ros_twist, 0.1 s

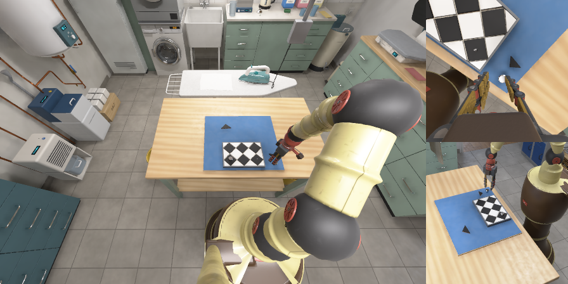R 425 -193 975, 0 1 -100, 65 -76 -1, 41. Base. Camera 44 189 1809, 51 0 -86, 0 -100 0

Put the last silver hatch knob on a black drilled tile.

twist: {linear: {x: -0.003, y: -0.069, z: -0.064}, angular: {x: 0.01, y: 0.00, z: 0.85}}
gripper: {position: 0.041}
cmd_vel: {linear: {x: 0.000, y: 0.000}, angular: {z: 0.00}}
